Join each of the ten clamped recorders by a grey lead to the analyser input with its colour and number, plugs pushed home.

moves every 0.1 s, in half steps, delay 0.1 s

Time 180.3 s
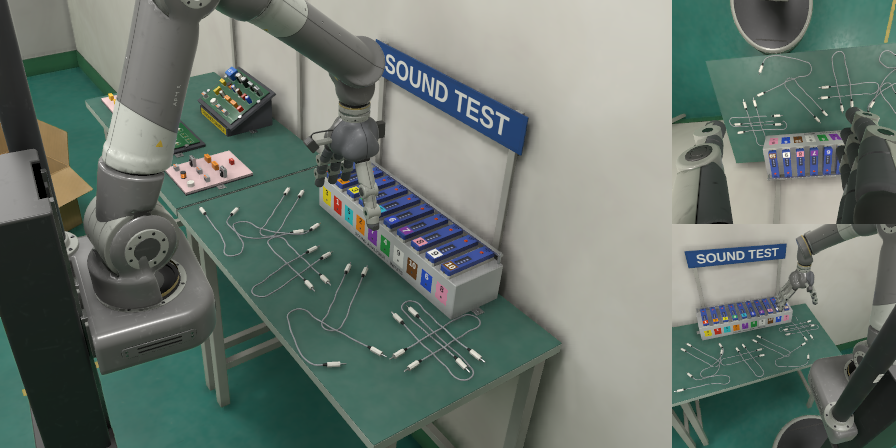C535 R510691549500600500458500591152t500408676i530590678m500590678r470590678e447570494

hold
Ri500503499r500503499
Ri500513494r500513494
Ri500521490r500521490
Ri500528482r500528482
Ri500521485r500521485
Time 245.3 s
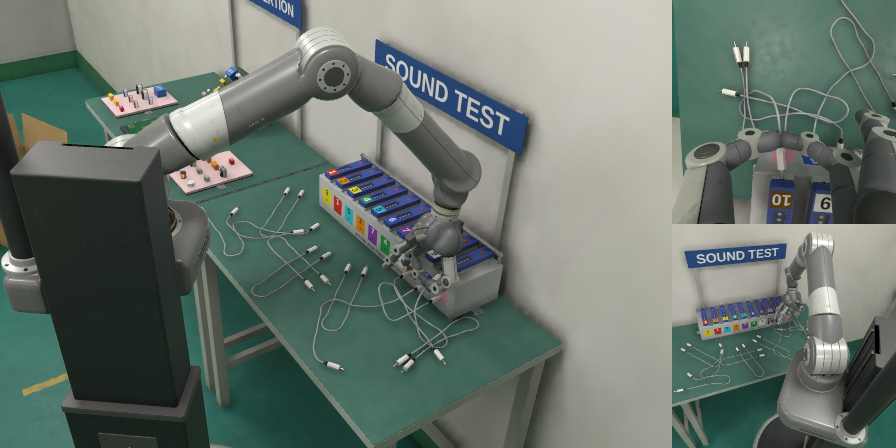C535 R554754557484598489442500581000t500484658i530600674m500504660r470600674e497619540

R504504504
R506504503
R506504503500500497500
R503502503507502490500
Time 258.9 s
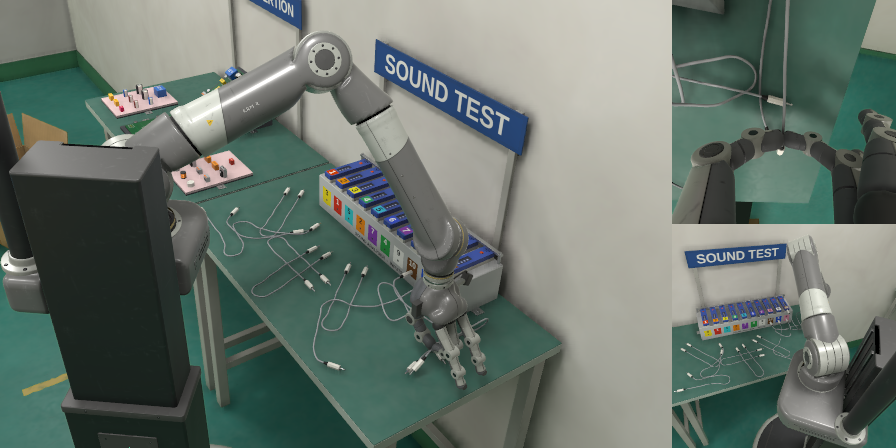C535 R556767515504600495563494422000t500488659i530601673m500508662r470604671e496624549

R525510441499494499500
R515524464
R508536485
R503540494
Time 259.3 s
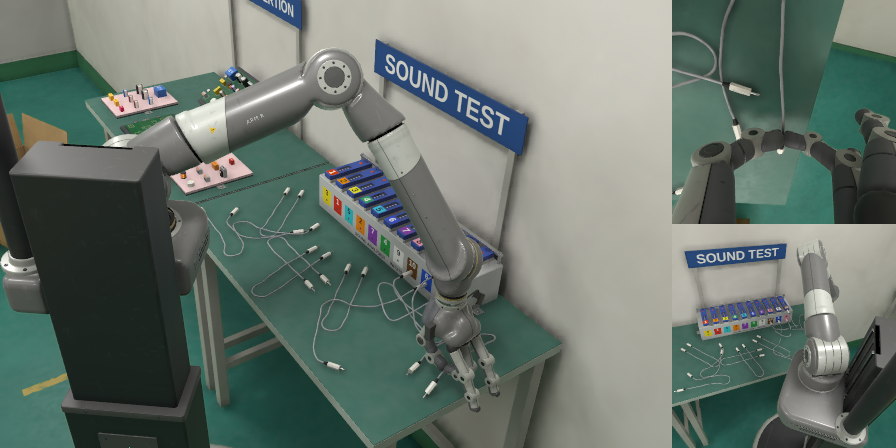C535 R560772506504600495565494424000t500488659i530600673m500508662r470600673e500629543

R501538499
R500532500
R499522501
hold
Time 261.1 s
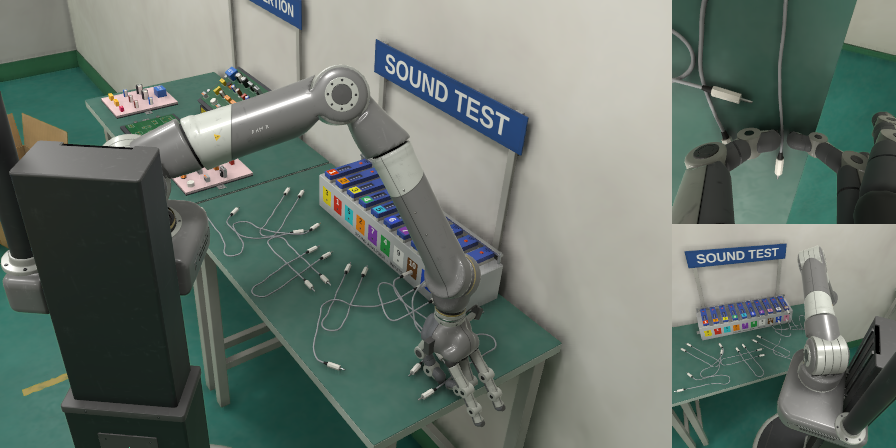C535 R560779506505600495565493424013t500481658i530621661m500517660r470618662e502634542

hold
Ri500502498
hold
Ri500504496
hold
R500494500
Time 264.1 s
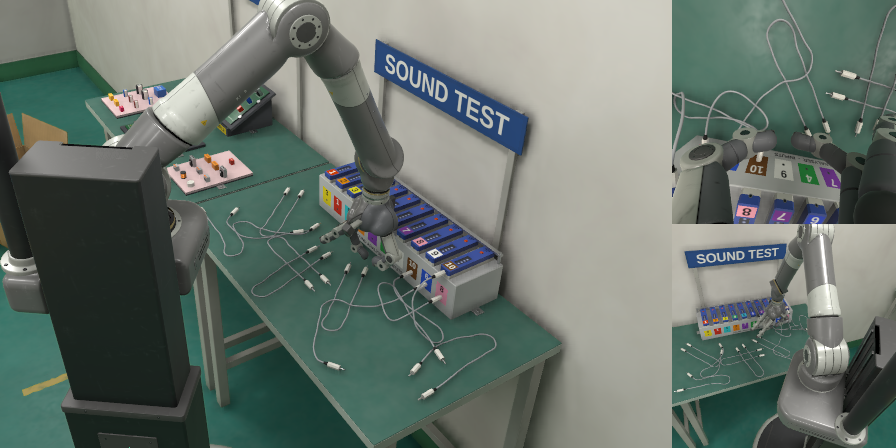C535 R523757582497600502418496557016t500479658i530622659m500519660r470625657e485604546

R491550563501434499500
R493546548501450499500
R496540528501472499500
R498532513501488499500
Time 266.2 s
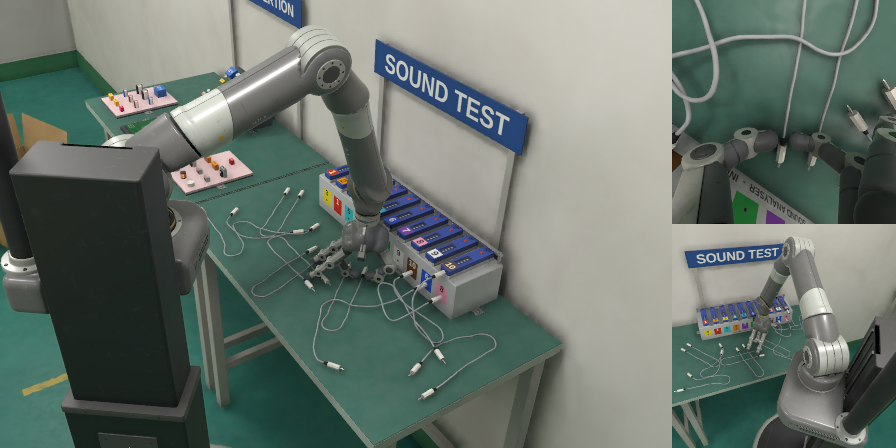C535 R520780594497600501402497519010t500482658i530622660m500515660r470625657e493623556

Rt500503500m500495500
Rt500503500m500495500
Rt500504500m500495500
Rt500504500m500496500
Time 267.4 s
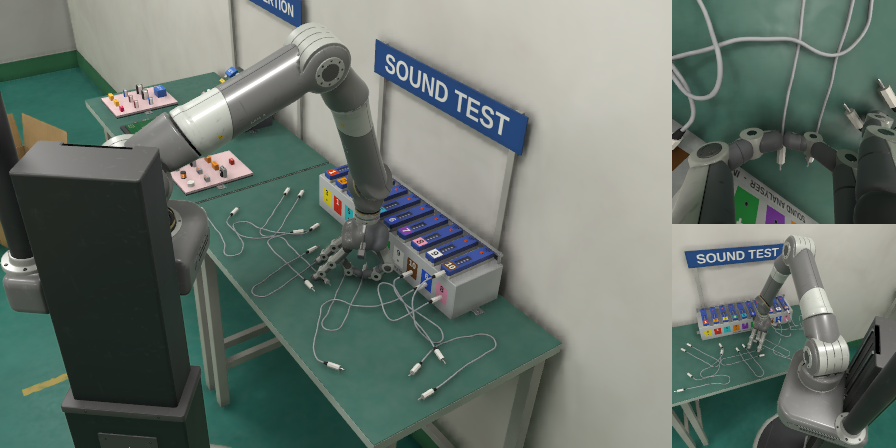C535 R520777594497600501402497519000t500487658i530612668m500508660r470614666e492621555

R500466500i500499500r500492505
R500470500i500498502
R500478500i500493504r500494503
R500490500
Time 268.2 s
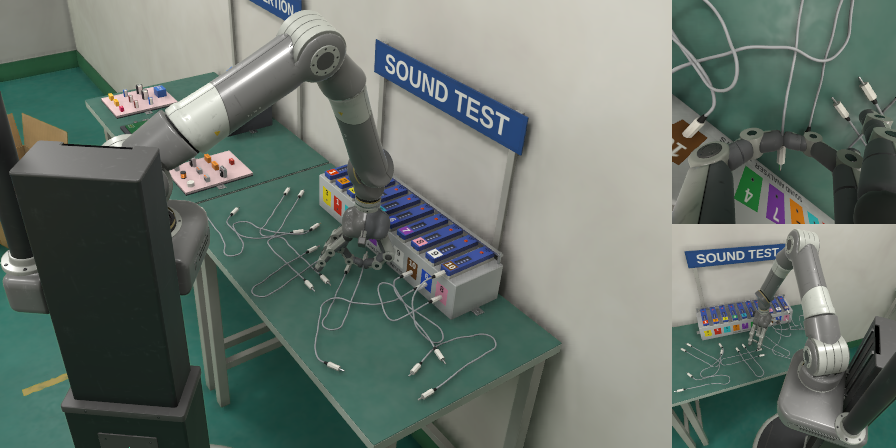C535 R520770594497600501402497519000t500487658i530603673m500508660r470600673e490616553

R502490496499516499500
R503482492497532494500
R508476488497552491500
R509476483496568490500
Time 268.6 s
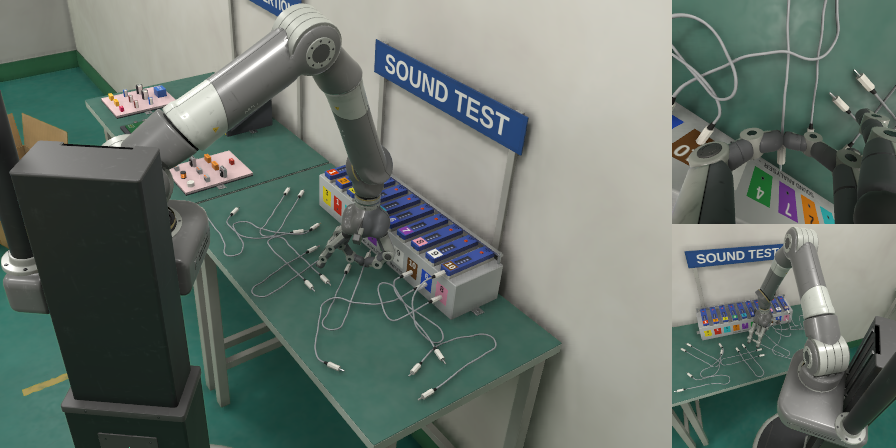C535 R521766592501600500410501543000t500487658i530601674m500508660r470600673e486612556

R513484482493574490500
R513500485492572491500
R520528498495550494500
R528550509497524497500
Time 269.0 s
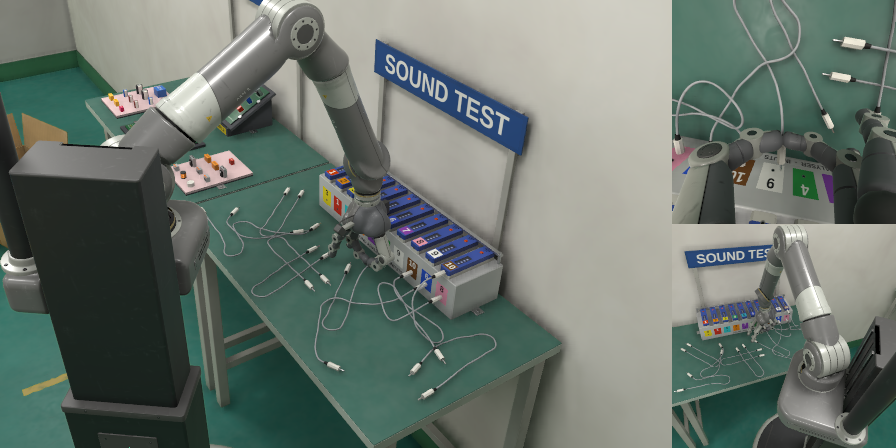C535 R524767589506600494441508581000t500487658i530601674m500508660r470600673e481612565

R531540515499510499500
R526518517
R515504510
hold
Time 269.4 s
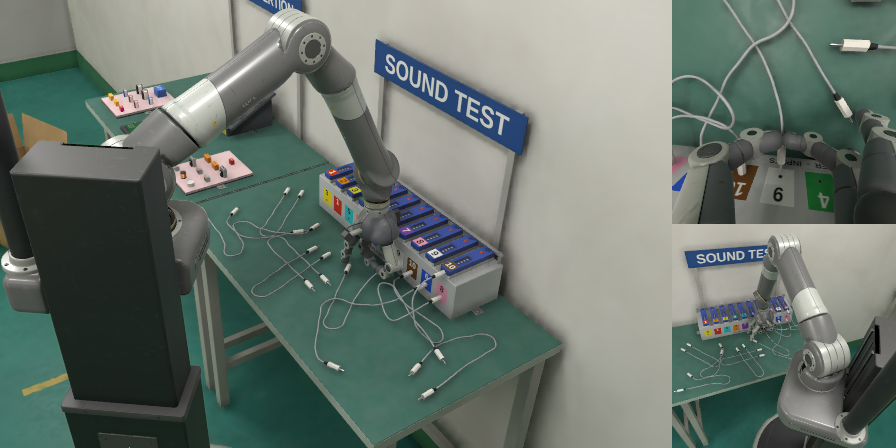C535 R530773592506600493445509583000t500487658i530601674m500508660r470600673e483619568

R500500500
hold
hold
hold
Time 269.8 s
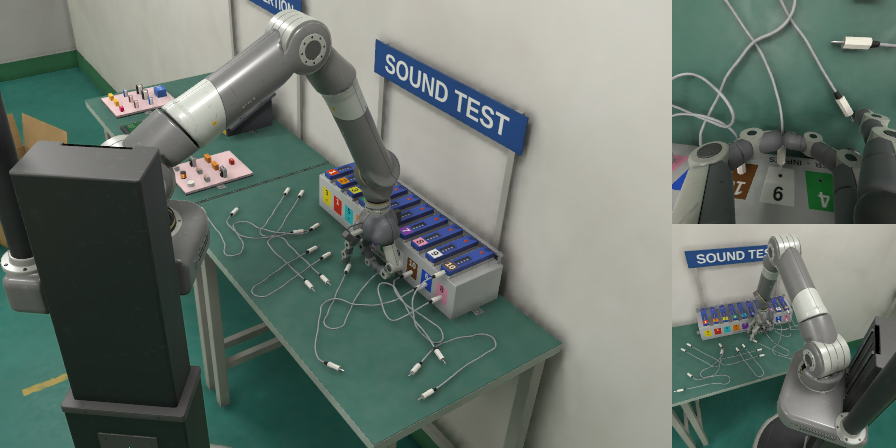C535 R530773592506600493445509583000t500487658i530601674m500508660r470600673e483619568

R504498502
R507496504
R507498504
R504502504
R504504504
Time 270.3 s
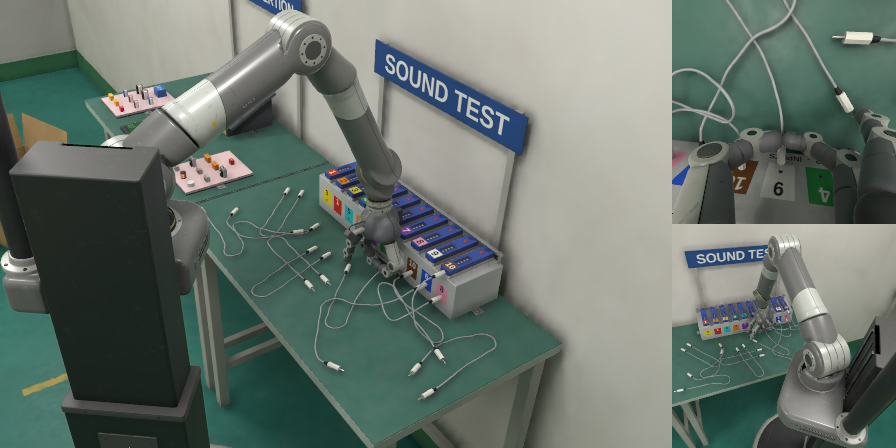C535 R531772593506600493445509583000t500487658i530601674m500508660r470600673e484620568

R506504503
R508502503500498500500
R508500503500496500500
R506500503
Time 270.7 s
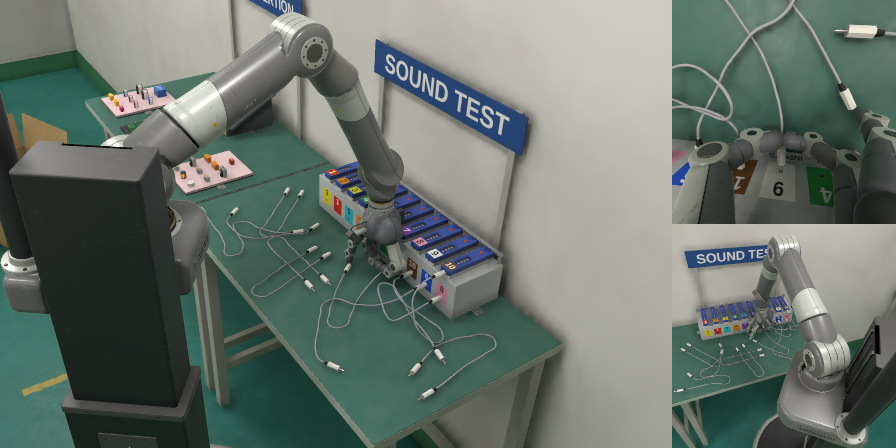C535 R532773593506600493444509582000t500487658i530601674m500508660r470600673e485621568

hold
hold
hold
R504492502501498499500
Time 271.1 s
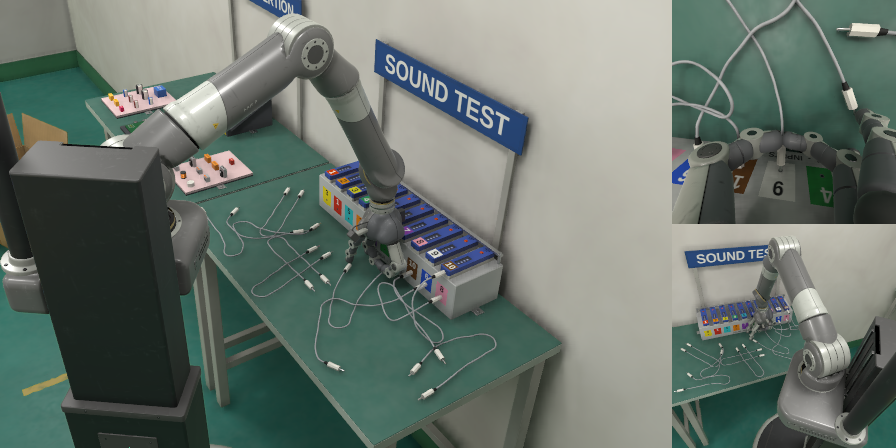C535 R533773594506600493443509582000t500487658i530601674m500508660r470600673e485621568

R506486503503494497500
R505486506503494494500
R505490506503494494500
R507492507503492494500
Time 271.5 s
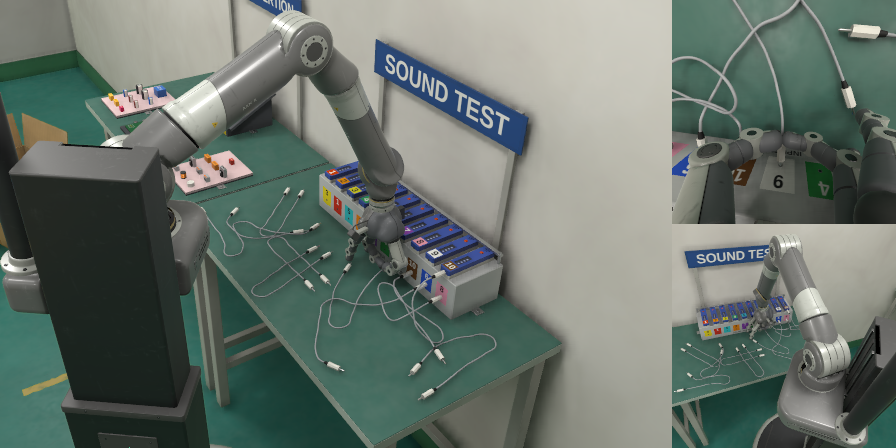C535 R533771594508600495441509580000t500486658i530601674m500508660r470600673e484619567

R508494506503492497500
R510496507501494499500
R512496510501496499500
R515494513
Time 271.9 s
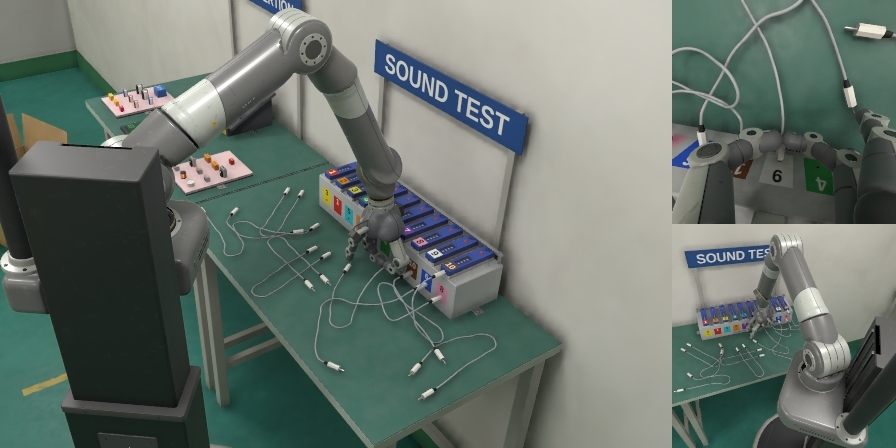C535 R534771594510599497438509578000t500486658i530601674m500508660r470600673e484619566

R516492515
R518494516
R515498513
hold
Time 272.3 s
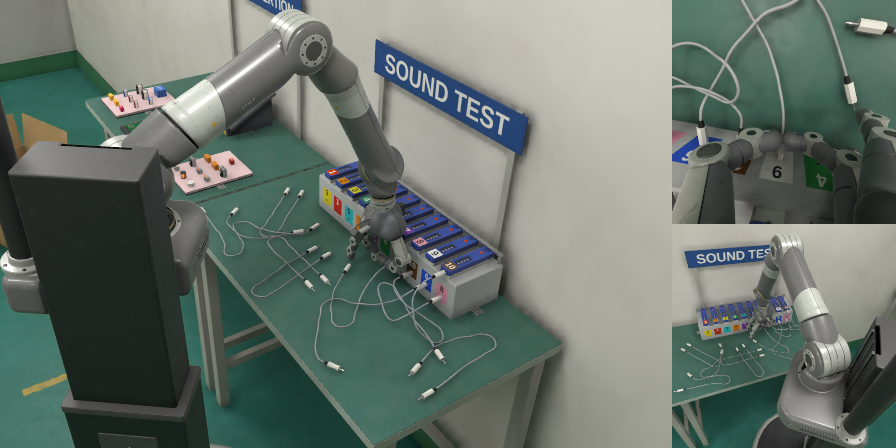C535 R535771595509599497438509578000t500486658i530601674m500508660r470600673e484619566

hold
R505498506
R497498500
R496498498
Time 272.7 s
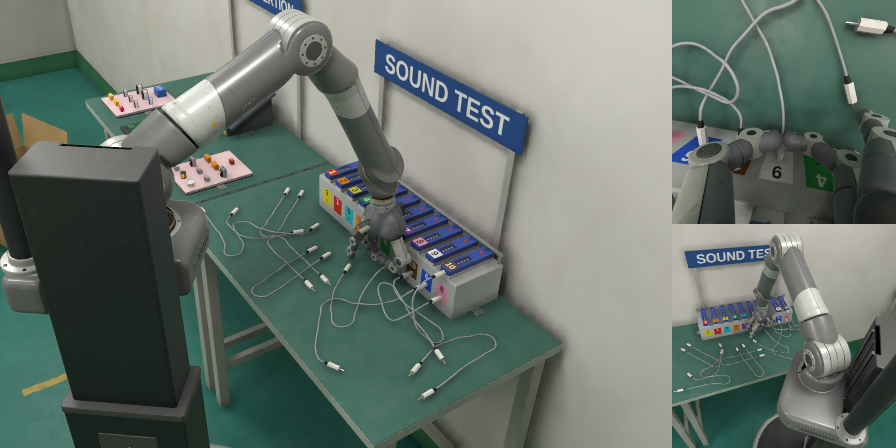C535 R534771595510599497437509578000t500486658i530601674m500508660r470600673e484618566

hold
Ri500501500r500501500
hold
Ri500499500
Ri500499500
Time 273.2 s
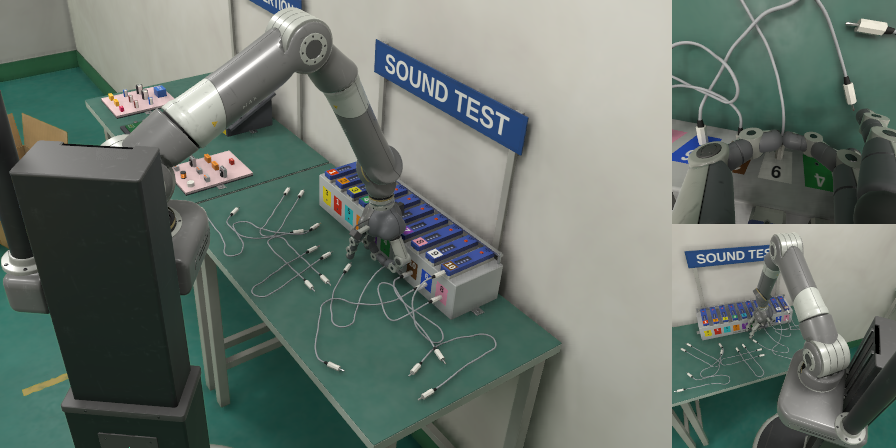C535 R534770595510599497437509577000t500486659i530600674m500508660r470601673e484618566

Rt500503498m500496498
Rt500501499i500502500m500499499
Rt500499500m500501500
Rt500497500m500502500
Rt500496500i500499500m500504500
Rt500492500i500508495m500510500r500509495
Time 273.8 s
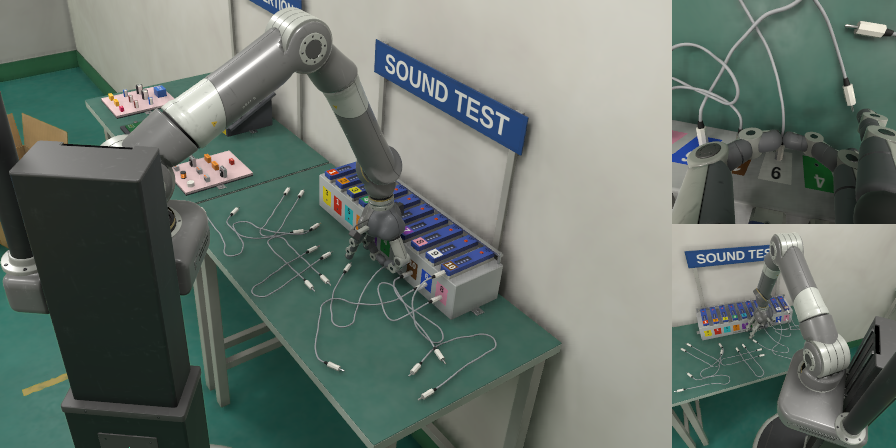C535 R534770595510599497437509577003t500484658i530602674m500510660r470601673e484618566

Rt500495499i500515490r500515490
Ri500518487r500518488
Ri500512491r500514489
Ri500509492r500510493
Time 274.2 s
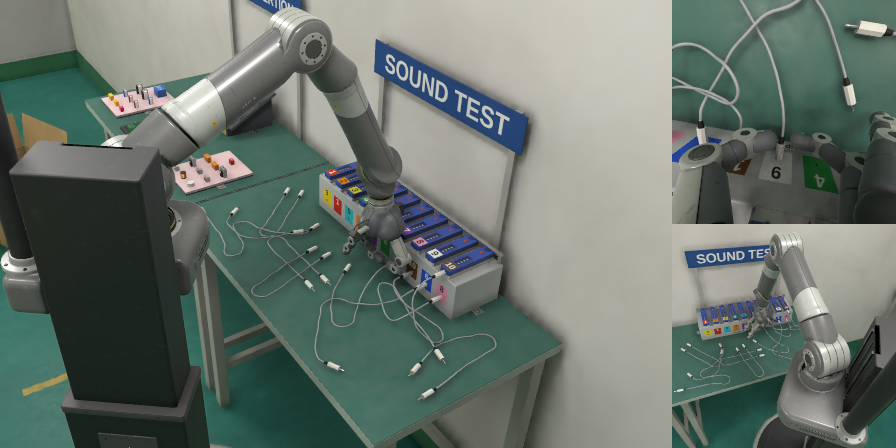C535 R534770595510599497437509577016t500479658i530618663m500518660r470618662e484618566

Ri500506495r500506495
hold
Ri500503498
R500498500r500504496
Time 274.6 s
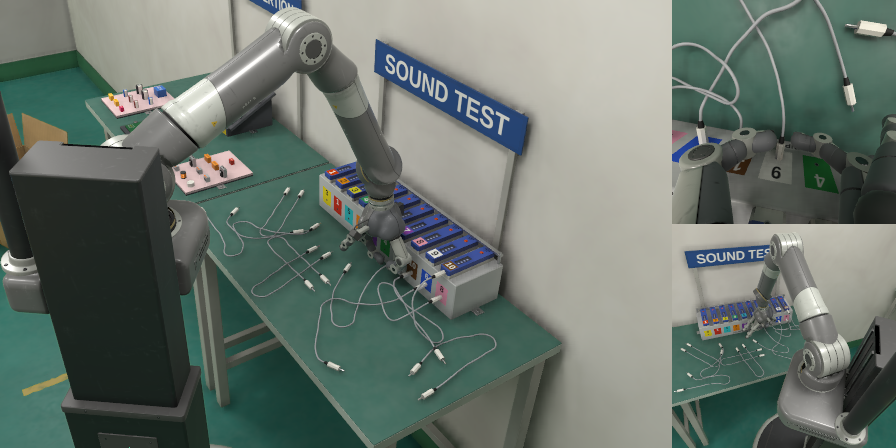C535 R534770595510599497437509577017t500479657i530624657m500519660r470620661e484618566

R499494499r500505496
R489480494
R478466488500498500500r500505496
R455466484500486503500r500501498
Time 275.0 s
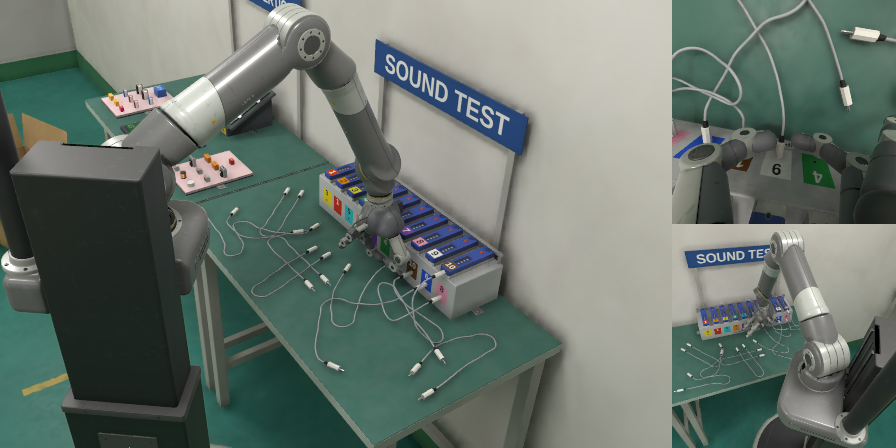C535 R532766594511599497437509577017t500479657i530625657m500519660r470624657e482613565

R434476488501472507500
R426490503502452511500r500501499e498474474
R430504519502438514500r500503497
R443516523499442514500r500503497
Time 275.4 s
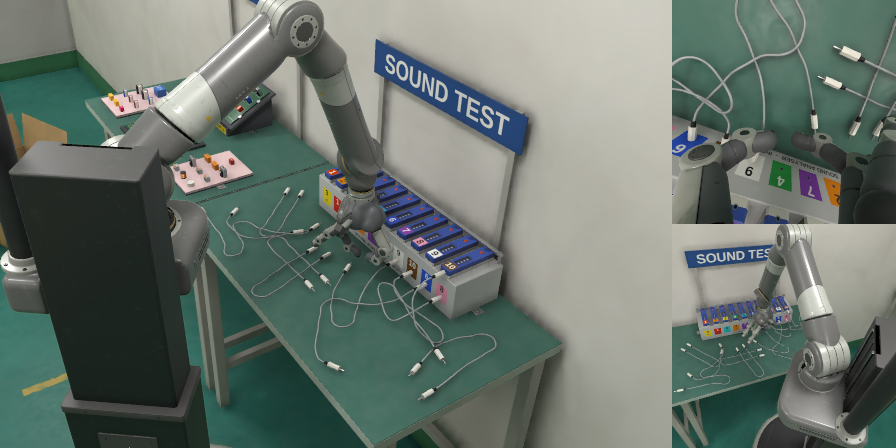C535 R516763594503600501414502551017t500479657i530625657m500519660r470622660e481607560

R455522520500454511500r500504496
R473524512500474508500
R487524504501488504500r500505496
R496516501r500505496
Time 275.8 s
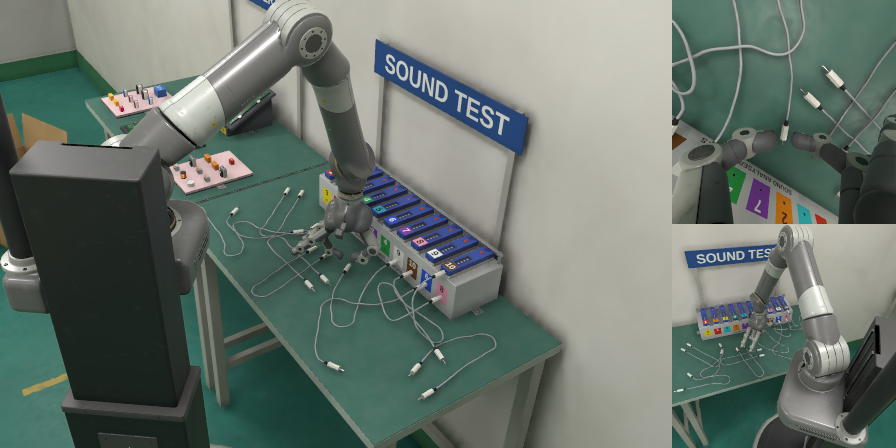C535 R510769597497600501404497529017t500479657i530625657m500519660r470622660e485612559

R497506500500500500500
Rr500501499
Rr500501499
hold
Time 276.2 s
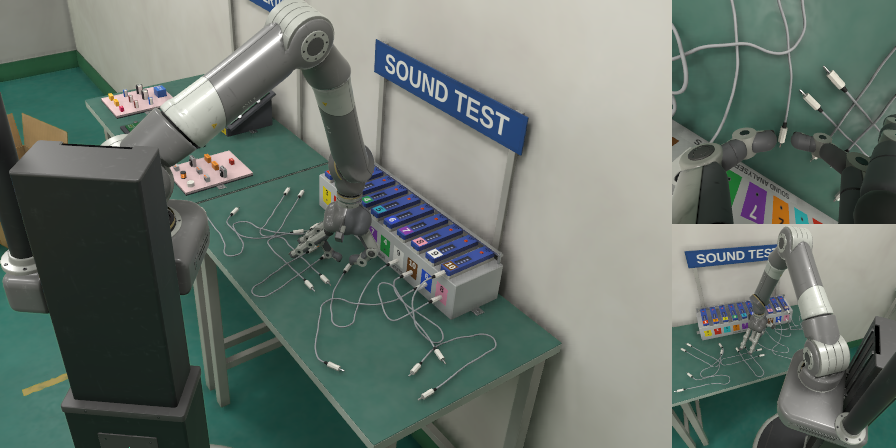C535 R509769597497600501404497529017t500479657i530625657m500519660r470623658e485612560

hold
R499516501500504500500
R494532503500508500500
R494538503500508500500
R496536501500506500500
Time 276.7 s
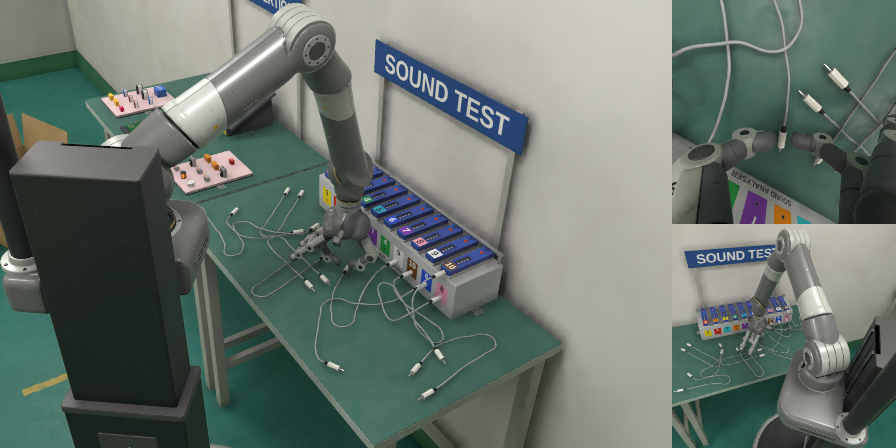C535 R509775598497600501406497533017t500479657i530625657m500519660r470623658e486617562

R499528501
R499520501
R500512500
hold
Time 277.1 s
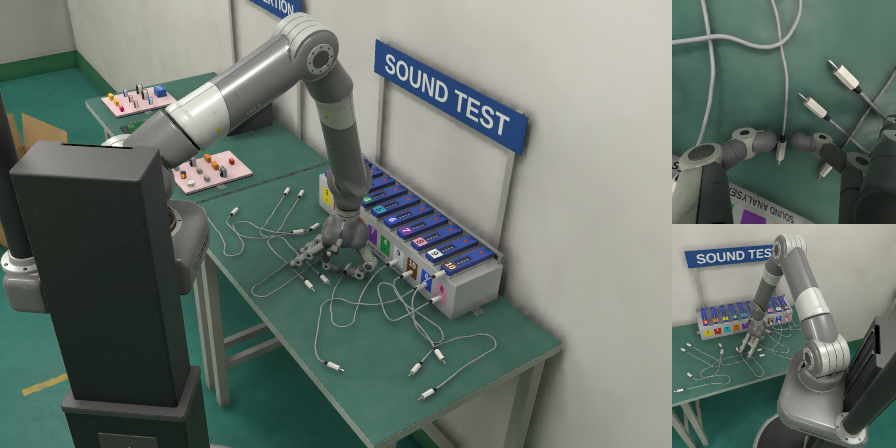C535 R508780598497600501406497535016t500479657i530625657m500519660r470624658e487620564

Rr500502498
Rt500504501m500496500r500501499
Rm500495500
Rt500504500
Rt500504500m500495500
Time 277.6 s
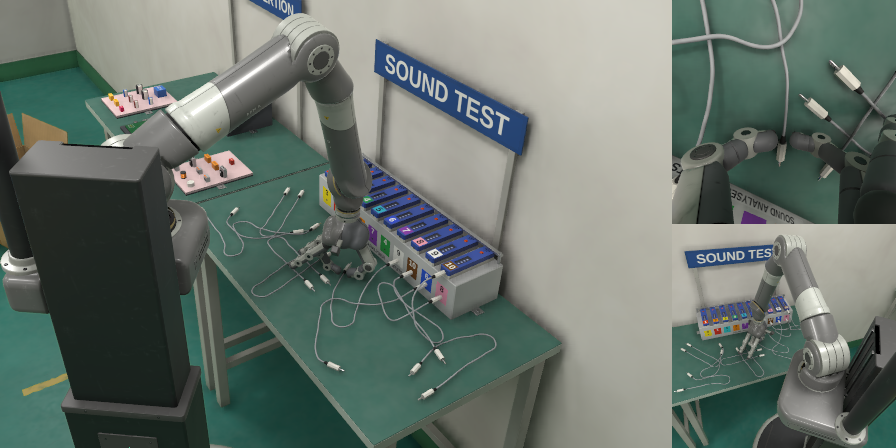C535 R508780598497600501406497534010t500482658i530625657m500515660r470624658e487620564

Rt500504500m500495500
Rm500495500
Rt500504500m500495500
Rt500504500m500495500
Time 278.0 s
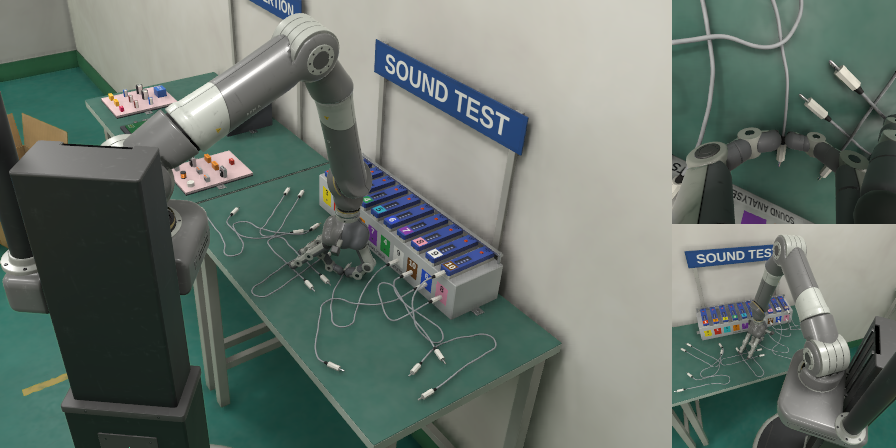C535 R508780598497600501406497534002t500485658i530625657m500510660r470623658e487620564

Rt500501499m500498499
Rt500503498i500497503m500495497r500498501
Ri500493506m500494497r500494505
R500496500t500504498i500492507m500494497r500492507
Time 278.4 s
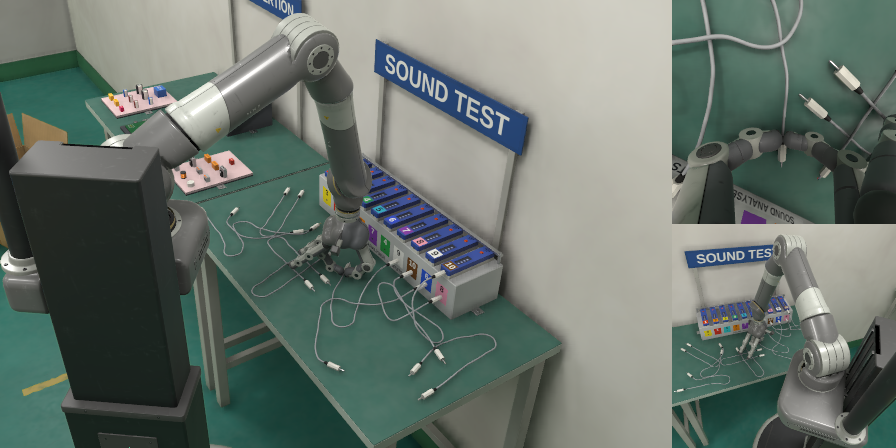C535 R508780598497600501406497534000t500486658i530624658m500509660r470622659e487620564

R500490500i500492506r500492506
R501484499i500492506r500493505
R500480500
R500472500i500492505r500493505
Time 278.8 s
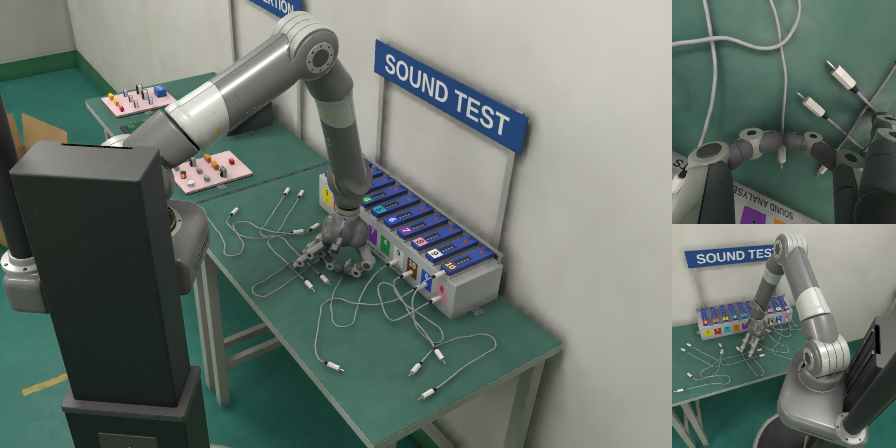C535 R508777598497600502406497534000t500486658i530614666m500508660r470613666e486618563

R500466500r500493505
R500470500
R500478500i500494503r500497501
Ri500494503
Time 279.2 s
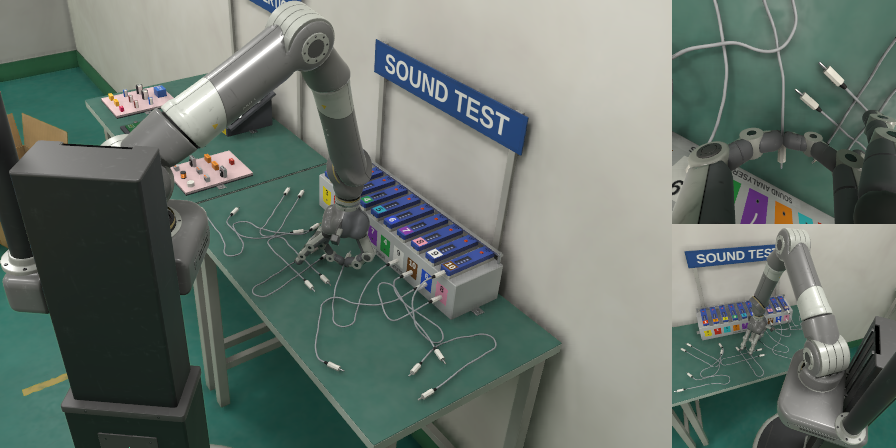C535 R508771598497600502406497534000t500486658i530607670m500508660r470606671e484613561

R500496500
Ri500496502r500496502
Rr500494503
R500496500
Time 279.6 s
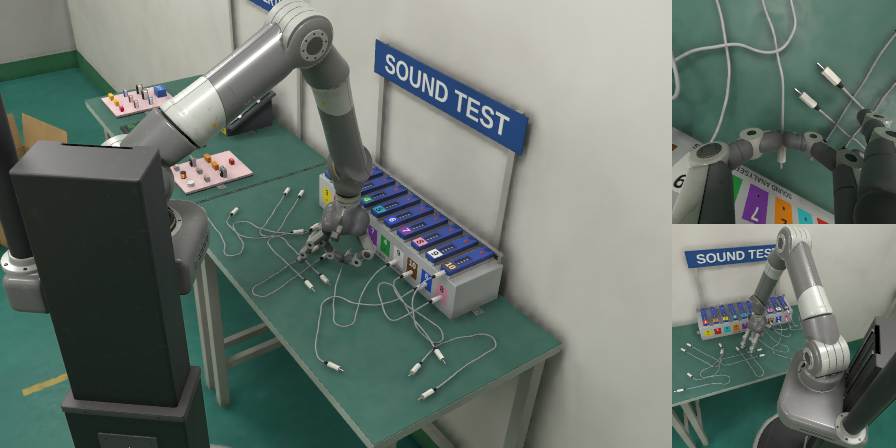C535 R508770598497600501406497534000t500486658i530601673m500508660r470604671e484612560

R503480497500502500500
R510462488499506499500
R531454466499518496500
R552456444499532496500
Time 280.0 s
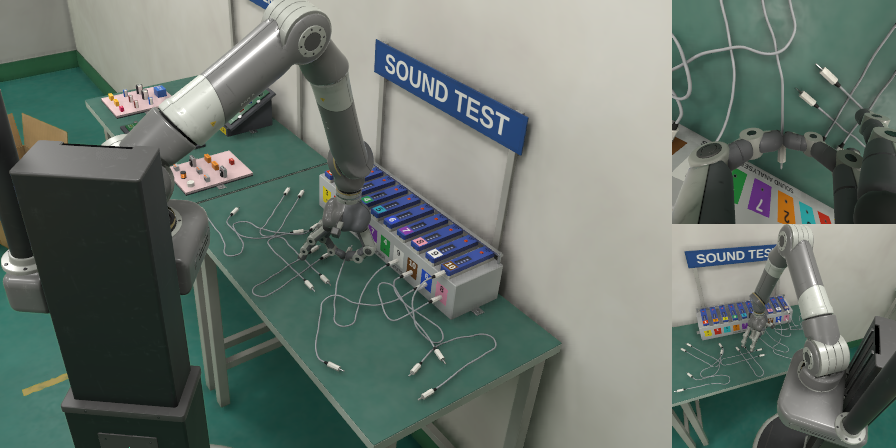C535 R510764596498600501407498538000t500486658i530600673m500508660r470600674e482607557

R562460431497538494500
R566460430496538493500
R565458432495538494500
R565458432495538494500
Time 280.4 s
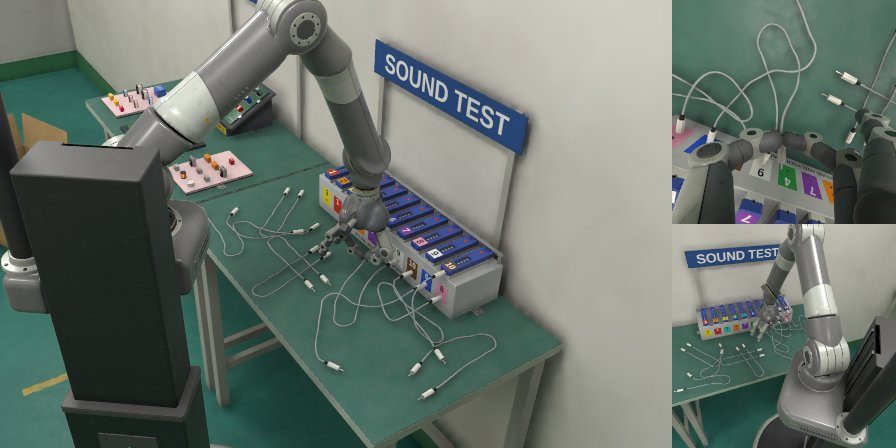C535 R524755581503600499422503562000t500486658i530600674m500508660r470600674e481601549

R565464432495538494500
R562476437496536496500
R554506467496524498500
R547532495496512498500
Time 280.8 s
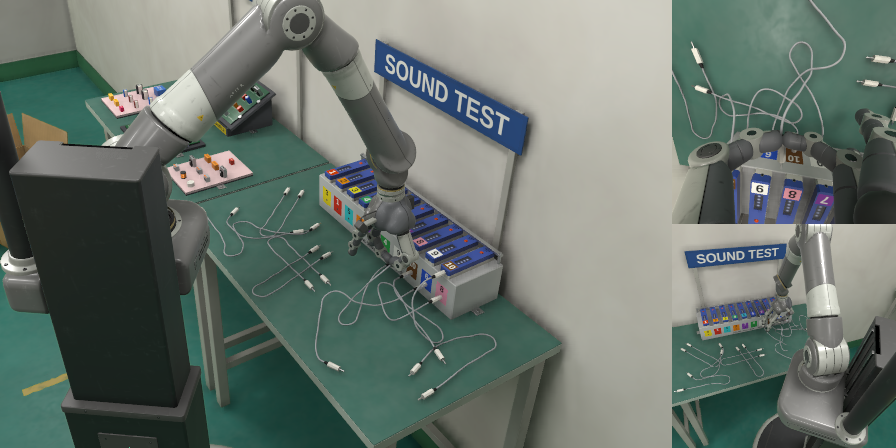C535 R538748567506600495442508581000t500486658i530600674m500508660r470600674e483601545

R536532513
R525516515
R511504509
hold
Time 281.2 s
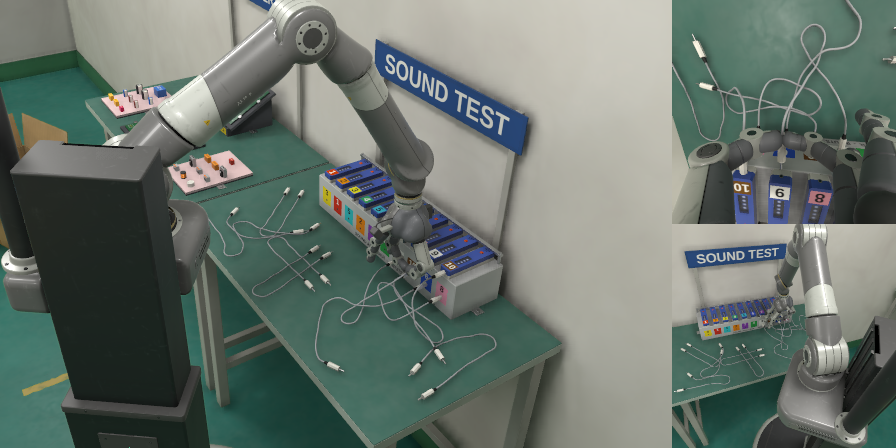C535 R545754568505600493445509583000t500486658i530600674m500508660r470600674e486606548

hold
R500500500
hold
R500500500
hold
R504498504
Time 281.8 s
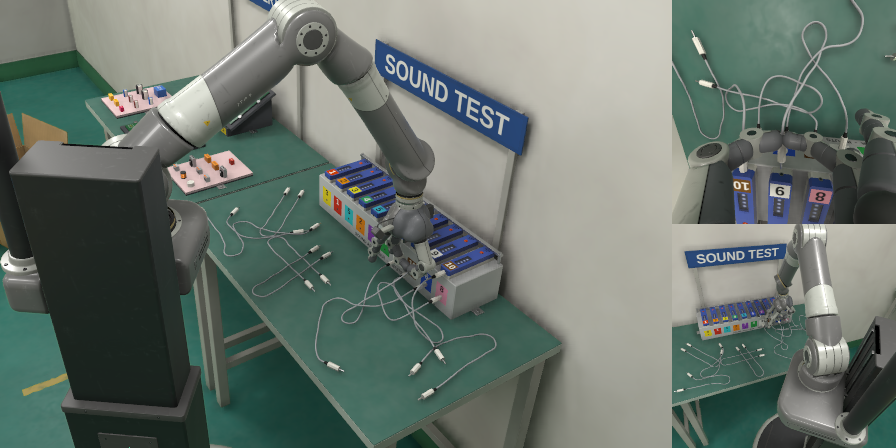C535 R545754569506600493445509583000t500486658i530600674m500508660r470600674e486606548

R507498507
R507500507
R507502504
R506502503
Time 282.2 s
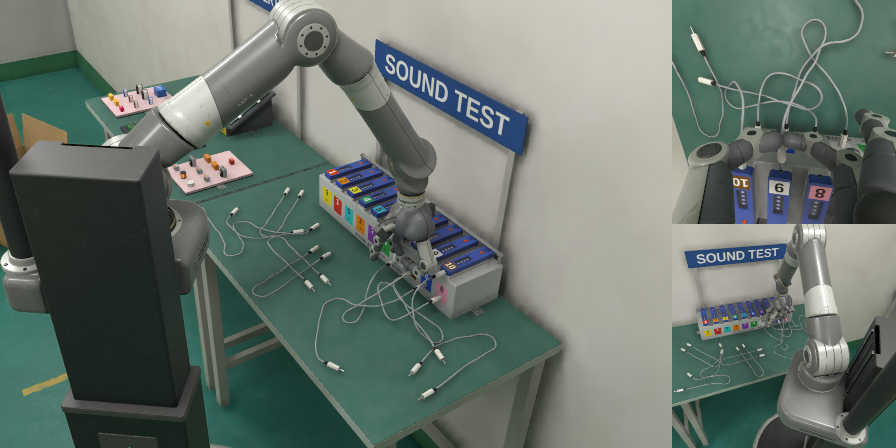C535 R546754570506600493445509583000t500486658i530600674m500508660r470600674e487608549

R506502503
R507502504500498500500
R507502504500496500500
R504500502
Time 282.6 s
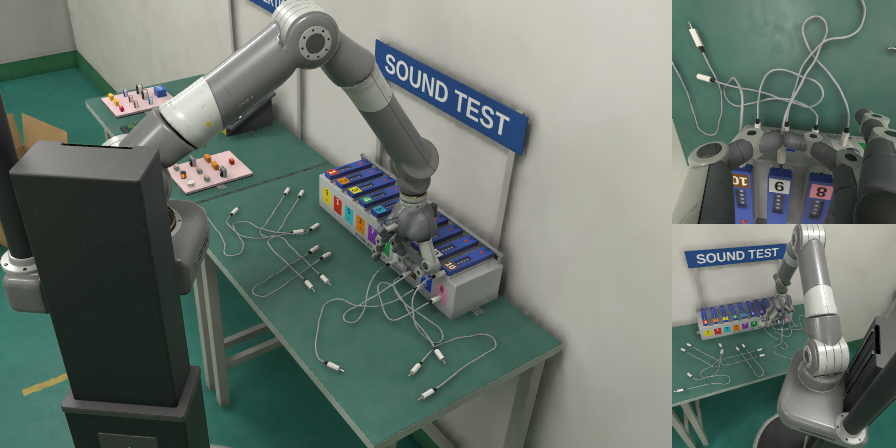C535 R548754571506600493444509582000t500486658i530600674m500508660r470600674e488609549

hold
hold
hold
R503494503501498499500
R503488503503496497500
